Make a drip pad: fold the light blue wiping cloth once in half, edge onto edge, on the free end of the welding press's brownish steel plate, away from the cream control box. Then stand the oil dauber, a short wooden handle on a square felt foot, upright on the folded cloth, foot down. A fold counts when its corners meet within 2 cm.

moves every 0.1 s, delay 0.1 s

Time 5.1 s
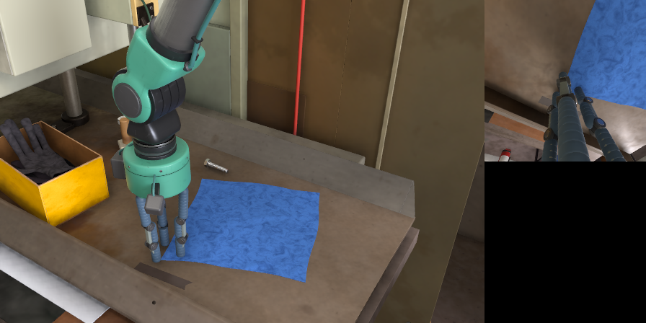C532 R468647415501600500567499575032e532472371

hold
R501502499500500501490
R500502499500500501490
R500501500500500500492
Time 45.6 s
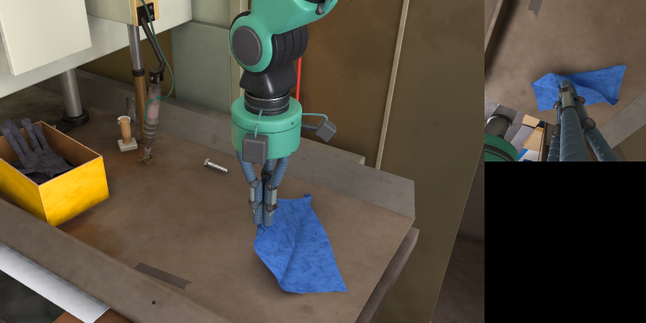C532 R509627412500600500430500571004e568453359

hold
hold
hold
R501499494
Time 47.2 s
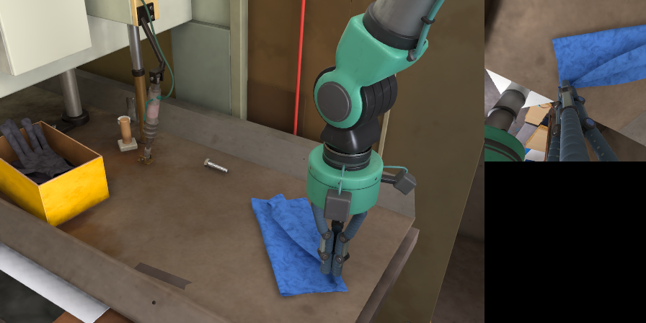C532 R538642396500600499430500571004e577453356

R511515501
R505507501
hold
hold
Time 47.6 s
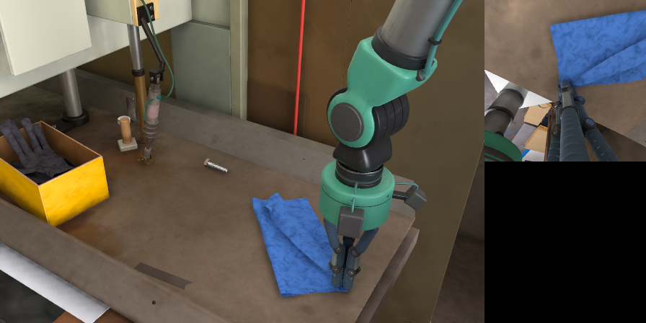C532 R541646396500600500430500571004e576455358

hold
hold
hold
hold
hold
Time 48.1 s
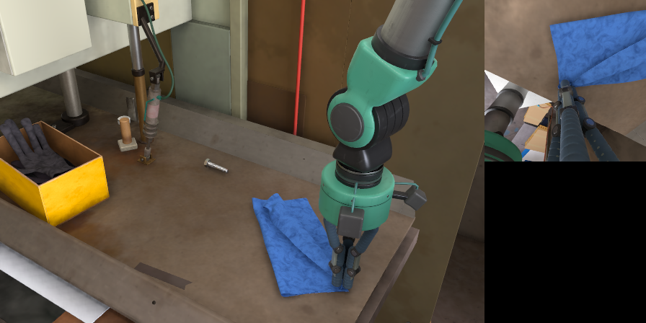C532 R541646396500600500430500571004e576455358

R500500500
hold
hold
hold
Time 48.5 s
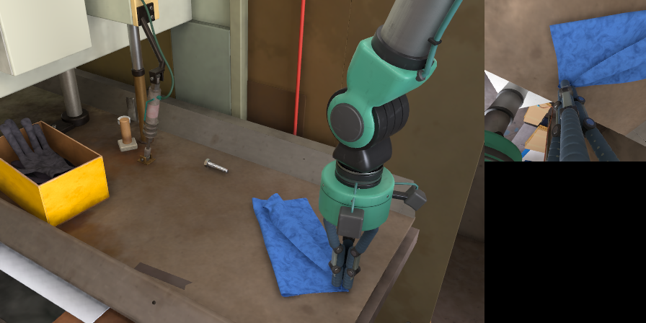C532 R541646396500600500430500571004e576455358

hold
hold
hold
hold
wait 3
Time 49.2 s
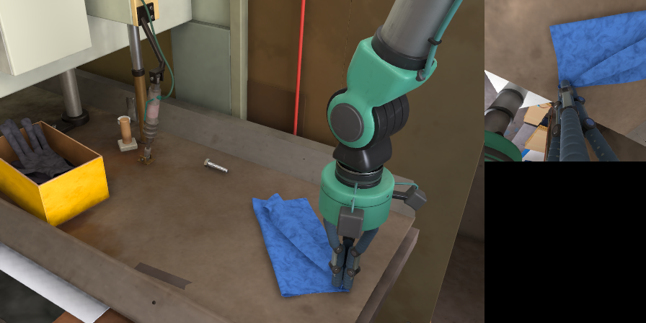C532 R541646396500600500430500571004e576455358

hold
hold
hold
hold
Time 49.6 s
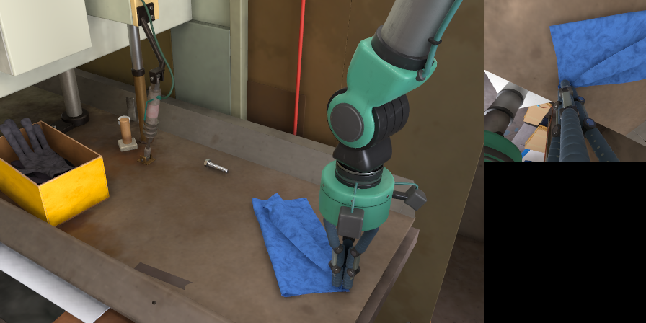C532 R541646396500600500430500571004e576455358

hold
hold
hold
hold
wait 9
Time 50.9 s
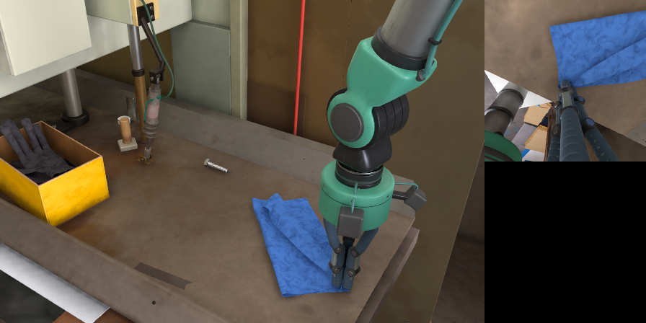C532 R541646396500600500430500571004e576455358

hold
hold
hold
hold
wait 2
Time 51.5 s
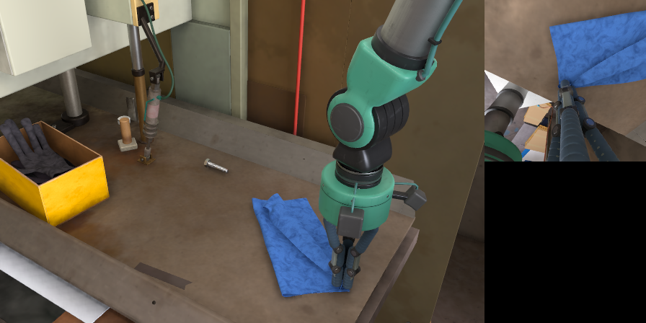C532 R541646396500600500430500571004e576455358

hold
hold
hold
hold
hold
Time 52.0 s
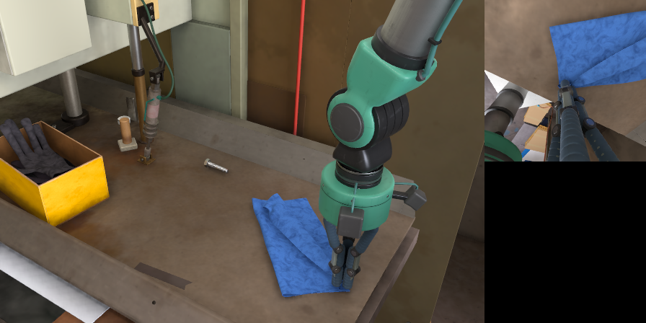C532 R541646396500600500430500571004e576455358

hold
hold
hold
hold
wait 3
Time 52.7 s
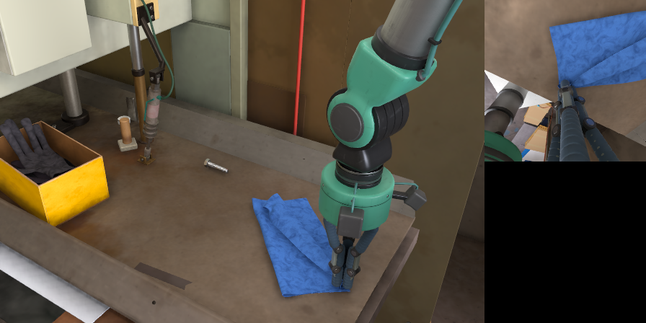C532 R541646396500600500430500571004e576455358

hold
hold
hold
hold
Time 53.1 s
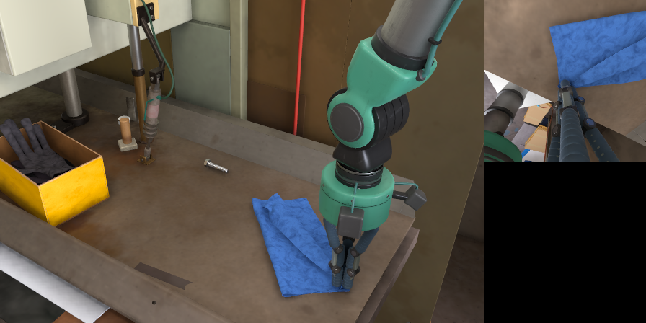C532 R541646396500600500430500571004e576455358

hold
hold
hold
hold
hold
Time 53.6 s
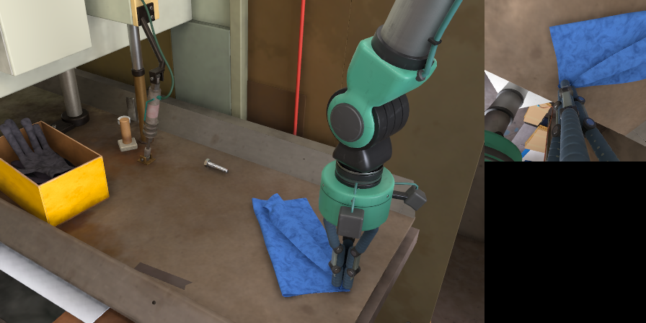C532 R541646396500600500430500571004e576455358

R500499500
R497494500
R494487501
R488476501
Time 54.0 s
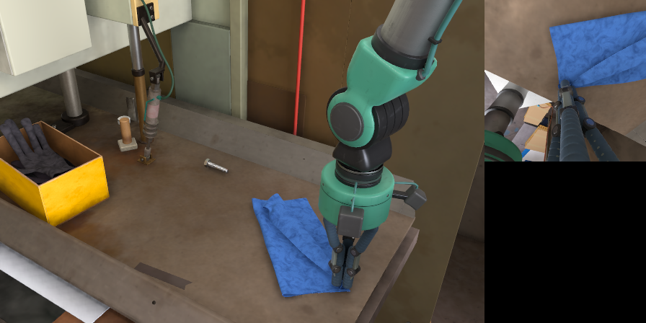C532 R540645397500600500430500571004e577454357

R482468500
R476464500
R473464499
R469468498
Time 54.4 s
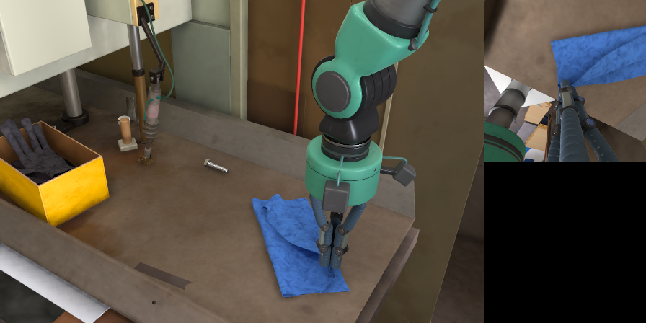C532 R532632397500600501430500571004e579447350

R465473497
R462481496
R461488495
R470494495
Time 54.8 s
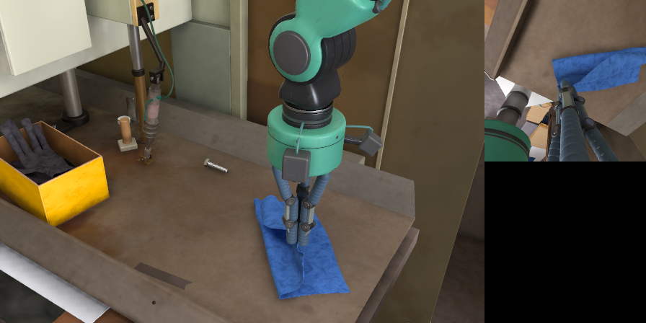C532 R518622395501600500430500571004e576445347

R479495497
R491498499
R497499500
hold
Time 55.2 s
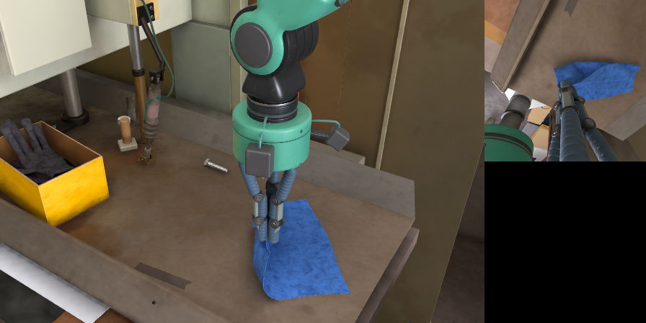C532 R510620394500600500430500571004e573446347

hold
hold
hold
hold
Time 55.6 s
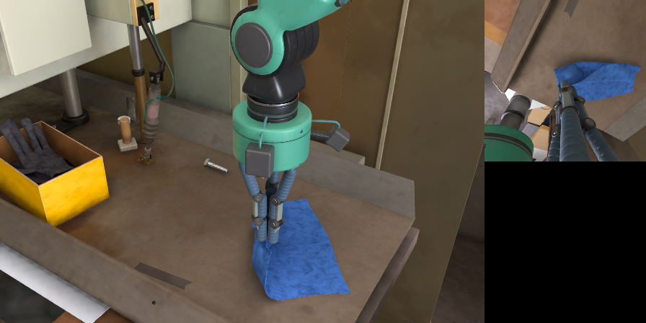C532 R510620394500600500430500571004e574446347

hold
hold
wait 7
R504502502
R510504505
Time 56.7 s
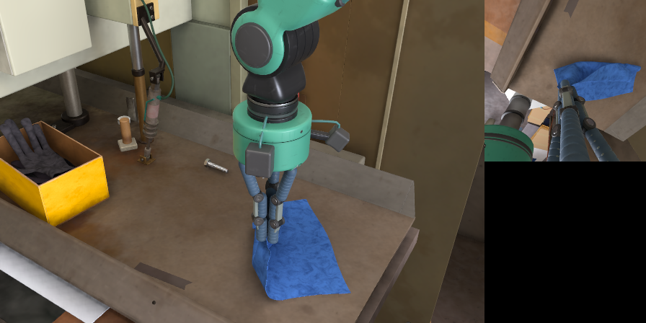C532 R510620394500600500430500571004e574446347

R519508509
R525511512
R530514510
R531515507
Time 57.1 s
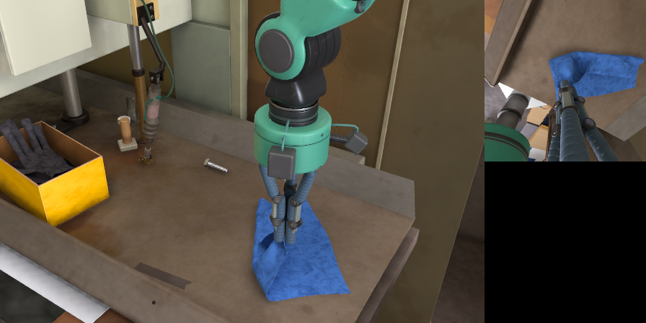C532 R520625398500600499430500571004e576447350

R531518502
R529521500
R527525497
R525526496
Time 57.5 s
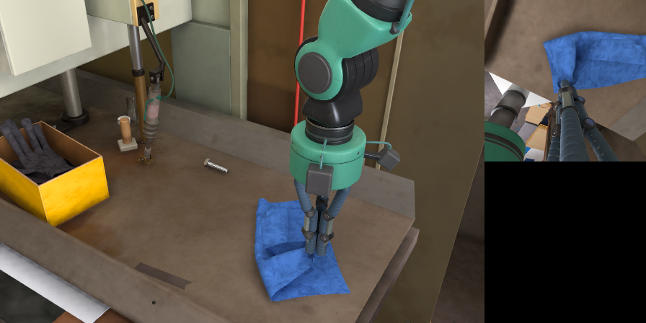C532 R532634399500600499430500571004e578449353

R521527494
R518527494
R513522495
R508514497
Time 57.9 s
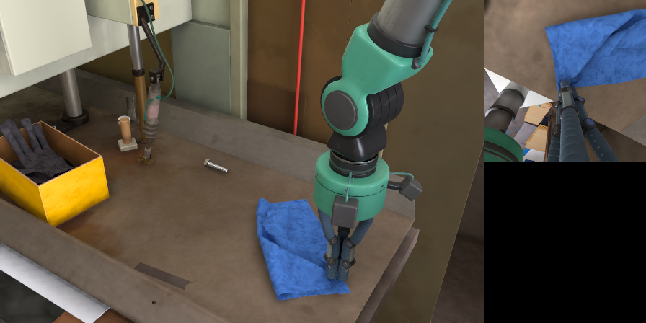C532 R540644396500600500430500571004e576454358

R503506499
R501502500
hold
hold
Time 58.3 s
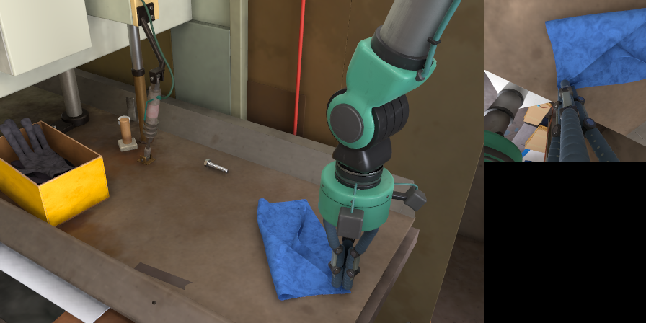C532 R541646396500600500430500571004e575455359

hold
hold
hold
hold
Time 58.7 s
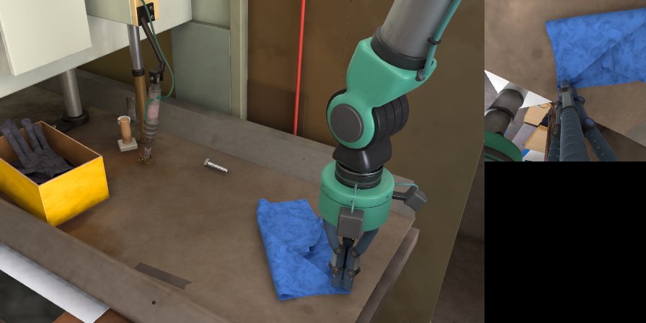C532 R541646396500600500430500571004e575455359

hold
hold
hold
hold
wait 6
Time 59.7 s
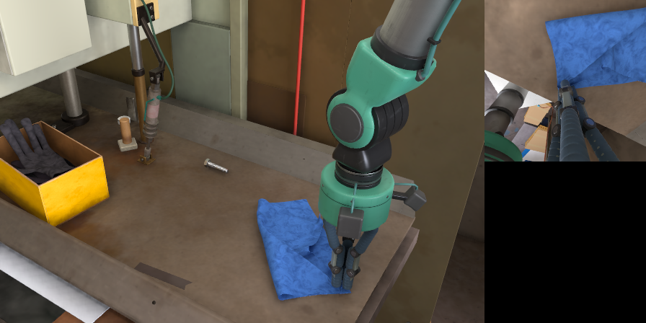C532 R541646396500600500430500571004e575455359

hold
hold
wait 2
R500499500500500500521
hold
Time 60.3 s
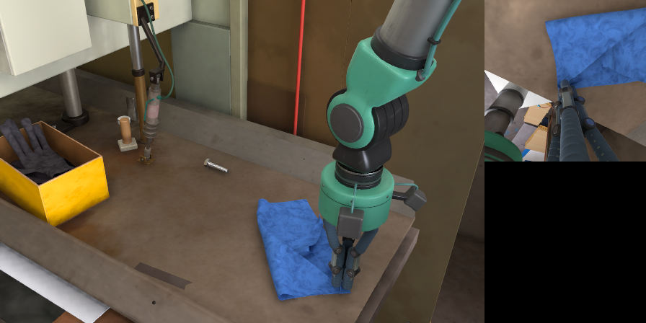C532 R541646396500600500430500571004e575455359

hold
hold
hold
hold
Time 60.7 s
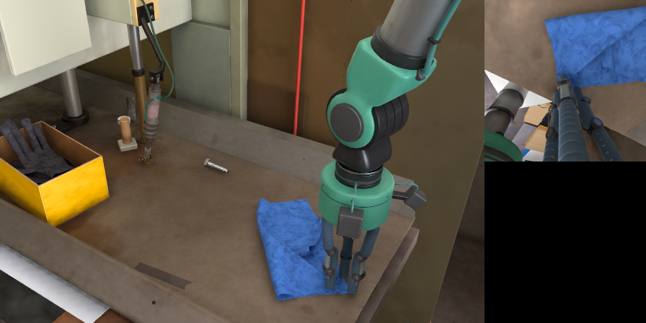C532 R541646396500600500430500571025e576455359

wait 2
R500494500500500500503e506498494
R500485501500500500508
R500474508
R499468520
R497476537
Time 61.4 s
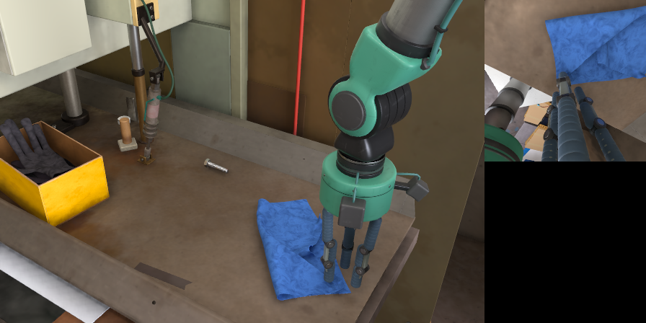C532 R540638398500600500430500571033e581450355

R496487551
R495495558
R495497559
R496504552
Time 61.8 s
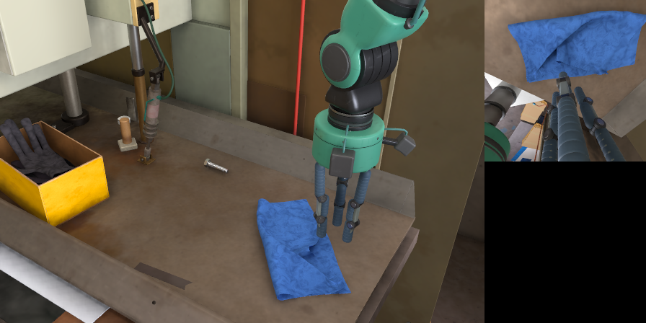C532 R539633416500600499430500571033e581452362

R495511545
R496515531
R497512517
R499508507
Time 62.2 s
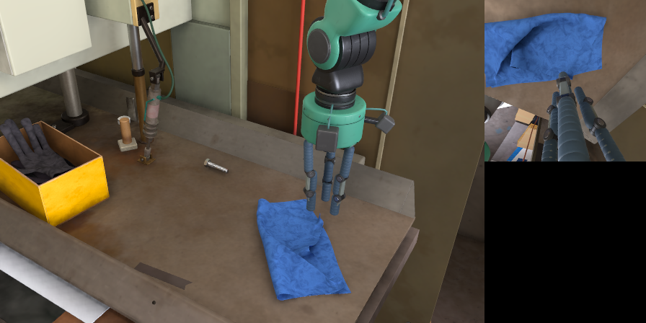C532 R537637435500600499430501571033e577458374

hold
hold
R500499499
hold
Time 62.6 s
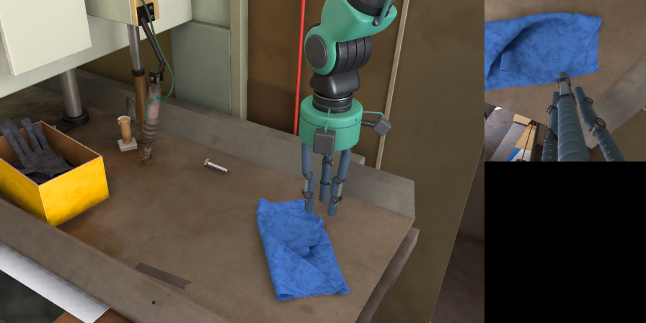C532 R536639437500600500430500571033e576460376

hold
R502503499
R505507499501500498500
R508511498501500497500
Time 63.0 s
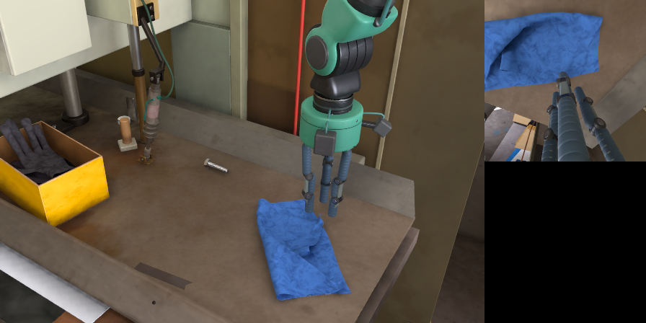C532 R537640436501600500430501571033e576460376

R508513498501500496500
R506512498
R502510499
R500508500
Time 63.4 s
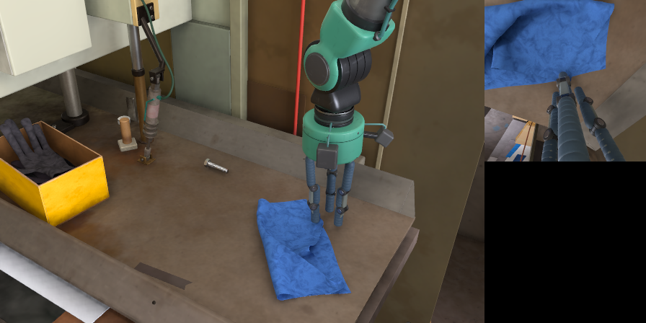C532 R540645436505600501430502571033e574463378

R500507500
R500504500
hold
hold
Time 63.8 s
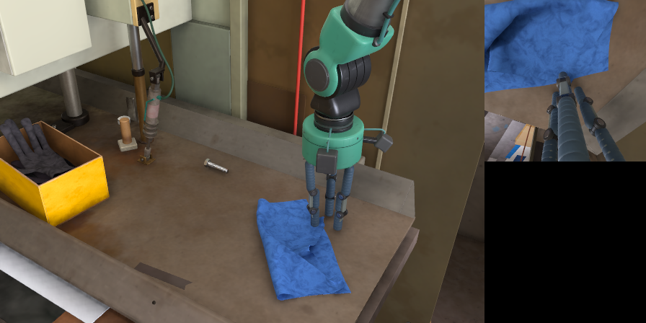C532 R540646436504600501430502571033e574464379

R500502500500500500467
hold
hold
hold
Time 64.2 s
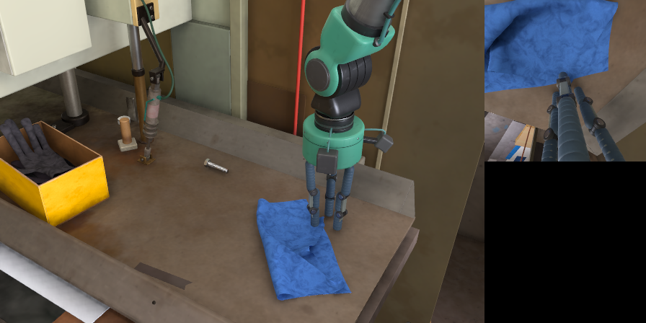C532 R540646436504600501430502571026e574464379

hold
hold
hold
hold
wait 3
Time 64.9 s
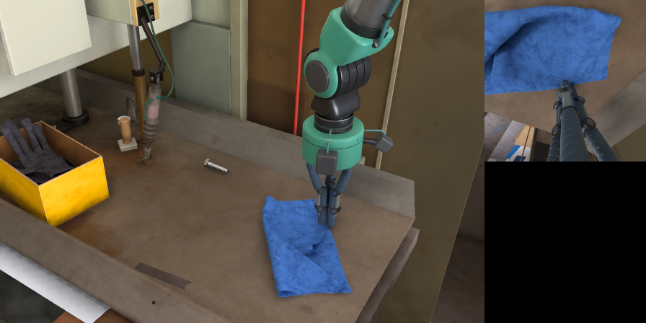C532 R540647436504600501430502571004e573464379

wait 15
R497494500500501500500
R493488501500503501500
R486479502500506502500
R481474502499508503500
R475472500499507503500
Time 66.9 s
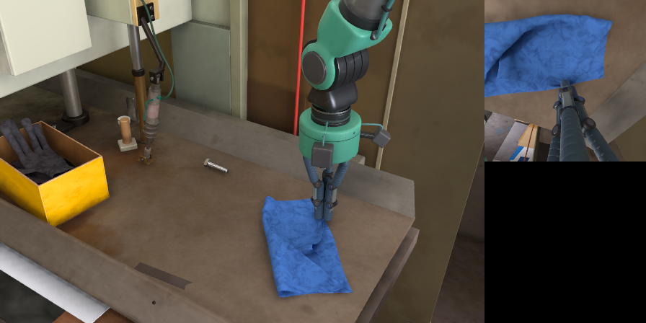C532 R536641436502600501434501575004e574460376

R471475498
R468479497
R466483496
R464491496499500502500
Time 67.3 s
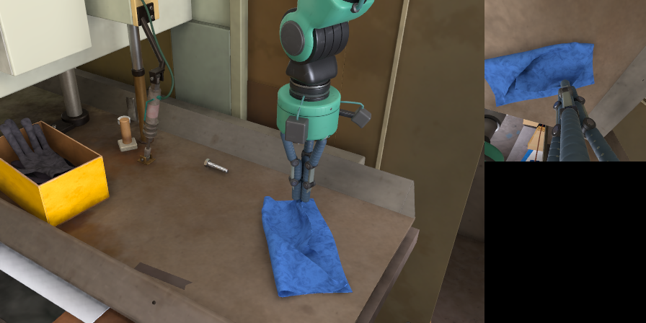C532 R524631435501600501438500578004e571457372

R466499498499500504500
R483511507499501507500
R502517518499501510500
R520515522498500512500
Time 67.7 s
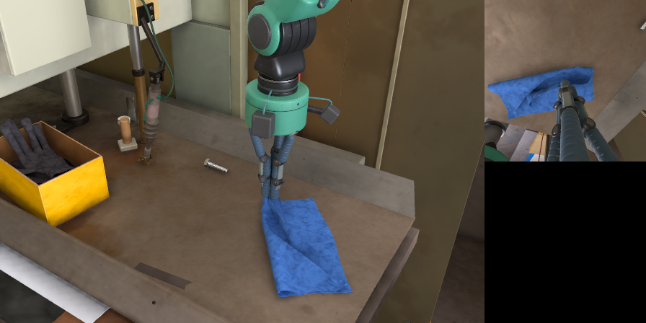C532 R513632436495600499438497579004e569460375

R529511521499500512500
R532510519499500512500
R532512517499500512500
R529517517499500513500
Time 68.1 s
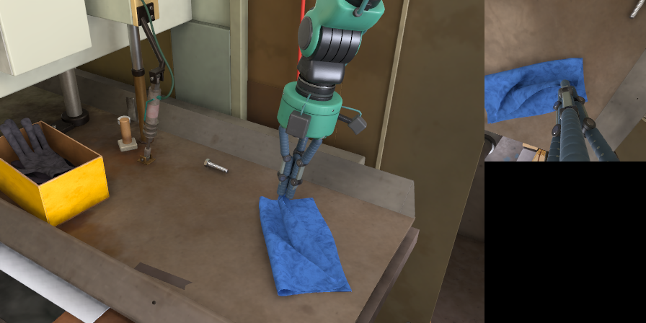C532 R522636444480598497439490579004e577462380

R525519515499500513500
R519516510499500510500
R512511507500500507500
R506505502
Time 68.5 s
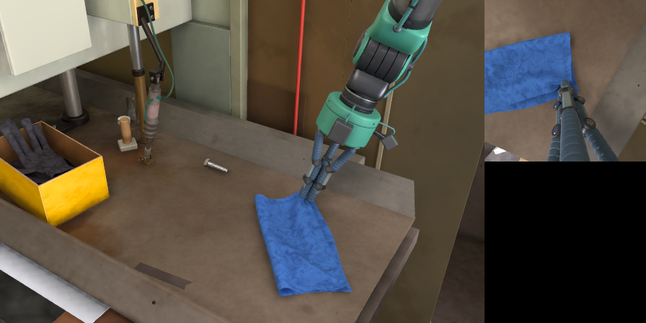C532 R533644450462592494442481579004e588472387

R502502501
R500501500500500500500
hold
hold
